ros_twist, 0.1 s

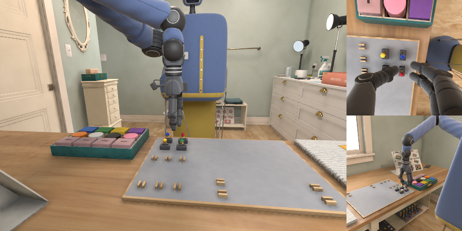R 568 -41 848, -1 0 -100, -100 -3 1, 26, tips 0 -24 176, 15 24 178, -15 24 178. Base. Camera 1246 65 1059, -95 -16 -26, -15 99 -2

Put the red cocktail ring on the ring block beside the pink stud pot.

twist: {linear: {x: 0.017, y: 0.089, z: -0.006}, angular: {x: 0.00, y: 0.00, z: 0.00}}
gripper: {position: 0.019}
thumb: {thumb_x: 0.000, thumb_y: 0.033, thumb_z: -0.009}
index: {index_x: 0.000, index_y: -0.019, index_z: -0.008}
middle: {middle_x: 0.000, middle_y: -0.021, middle_z: -0.008}
cmd_vel: {linear: {x: 0.000, y: 0.000}, angular: {z: 0.00}}
